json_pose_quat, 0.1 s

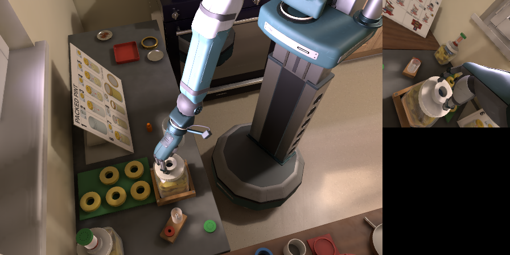R 637 18 951, 0 0 -100, 100 0 0, 18, tips -7 23 124, 37 68 125, 6 44 69. Base. Camera 868 432 1828, -36 -44 -82, -76 65 -2
{"arm": {"position": [0.637, 0.018, 0.951], "rotation": [0.001, -0.705, -0.709, 0.001], "gripper": 0.018, "thumb": [-0.007, 0.023, 0.124], "index": [0.037, 0.068, 0.125], "middle": [0.006, 0.044, 0.069]}, "base": [0.000, 0.000, 0.000]}

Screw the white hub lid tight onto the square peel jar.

{"arm": {"rotation": [0.001, -0.706, -0.709, 0.001], "gripper": 0.002, "thumb": [0.003, 0.032, 0.125], "index": [0.030, 0.058, 0.123]}}
